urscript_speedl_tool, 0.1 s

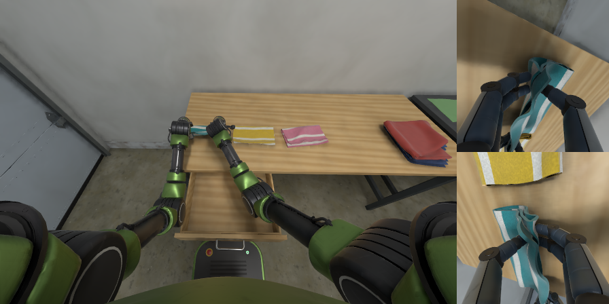R -48 684 622, 0 94 34, -5 34 -94, 5, tips 0 -11 143, 12 12 145, -12 11 145. L -229 683 617, 0 94 34, -24 -33 91, 3, tips 0 10 144, 12 -10 145, -12 -10 144. Base. Head 0 54. Camera 1534, 0 82 58, 100 0 0

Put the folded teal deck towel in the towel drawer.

speedl(in_tool([0.021, -0.004, -0.095, 0.16, -0.01, 0.00]), a=5) # right
rq_move(255) # right
set_thumb([0.000, 0.014, -0.006]) # right
set_index([0.000, 0.000, 0.000]) # right
set_middle([0.000, 0.000, 0.000]) # right
speedl(in_tool([-0.012, 0.003, -0.099, -0.14, -0.06, -0.01]), a=5) # left
rq_move(255) # left
set_thumb([0.000, 0.000, 0.000]) # left
set_index([0.000, 0.000, 0.000]) # left
set_middle([0.000, 0.000, 0.000]) # left
set_base([0.000, 0.000, 0.00])
set_head([0.00, 0.00])
